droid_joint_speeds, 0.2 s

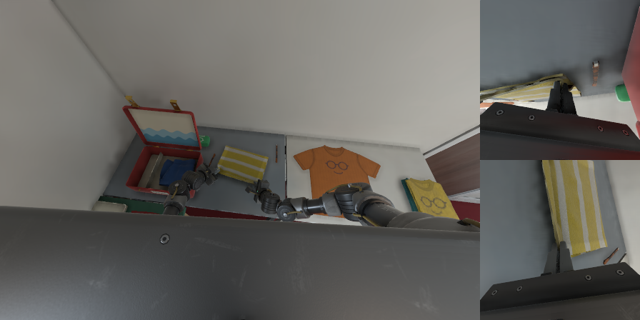R joints 34 19 -114 80 33 -48 3, 430 -65 29, 66 25 -71, 75 -15 65, 3. L joints -1 1 0 74 -28 -30 154, 500 156 29, 59 -39 -71, 70 68 21, 3. Torso joints 945. Base. Head 3 61. Camera 115 4 863, 48 3 -88, 5 -100 0

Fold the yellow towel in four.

[0.01, -0.04, -0.08, 0.00, 0.05, -0.09, -0.14, 1.00, -0.01, -0.12, 0.32, -0.07, -0.23, 0.00, 0.05, 0.99, 0.000, 0.000, 0.000, 0.00, 0.00, 0.00]
